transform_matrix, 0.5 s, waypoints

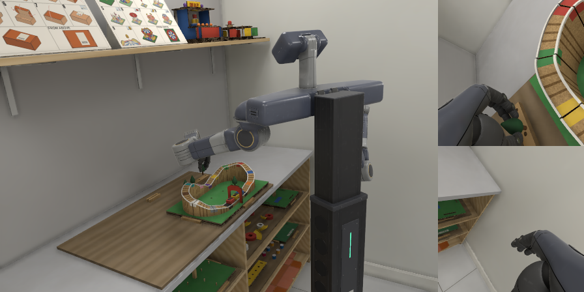R 299 -522 172, 0 0 -100, 83 -56 0, 96, tips 15 -12 123, 21 106 124, 4 106 125, -13 107 122, -28 104 102. L 677 148 96, 21 13 -97, -53 85 0, 19, tips 15 -30 124, 23 -65 125, 7 -64 125, -10 -42 56, -22 -42 51. Base. Camera -918 854 725, 85 -44 -28, -47 -88 -8
right matrix: 0.564 0.826 -0.004 0.299 0.826 -0.564 -0.004 -0.522 -0.005 -0.001 -1.000 0.172; gripper: 0.096; thumb: 0.015 -0.012 0.123; index: 0.021 0.106 0.124; middle: 0.004 0.106 0.125; ring: -0.013 0.107 0.122; little: -0.028 0.104 0.102
left matrix: -0.822 -0.530 0.208 0.677 -0.514 0.848 0.127 0.148 -0.244 -0.002 -0.970 0.096; gripper: 0.019; thumb: 0.015 -0.030 0.124; index: 0.023 -0.065 0.125; middle: 0.007 -0.064 0.125; ring: -0.010 -0.042 0.056; little: -0.022 -0.042 0.051
base: 0.000 0.000 0.000

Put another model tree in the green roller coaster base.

right matrix: 0.564 0.826 -0.004 0.299 0.826 -0.564 -0.003 -0.521 -0.005 -0.001 -1.000 0.172
left matrix: -0.662 -0.731 0.167 0.589 -0.711 0.683 0.168 0.142 -0.237 -0.007 -0.971 0.131; gripper: 0.005; thumb: 0.016 -0.043 0.120; index: 0.022 -0.060 0.124; middle: 0.006 -0.058 0.123; ring: -0.011 -0.042 0.056; little: -0.022 -0.041 0.051
